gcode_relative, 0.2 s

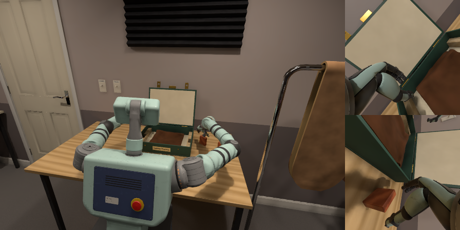R 753 -289 97, 44 -35 -83, 62 78 0, 76, tips 12 -5 104, 18 83 106, 3 84 105. L 757 92 172, 24 -4 -97, -96 17 -24, 30, tips 13 -18 105, 18 -61 105, 4 -61 105. Base. Camera -420 -245 703, 92 16 -37, 17 -98 1

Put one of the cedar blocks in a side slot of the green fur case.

T1 G91 G1 X0.6 Y-0.2 Z-12.6 A0.0 B0.0 C0.0 S75.9
T2 G91 G1 X0.0 Y0.0 Z0.0 A0.0 B0.0 C0.0 S30.2
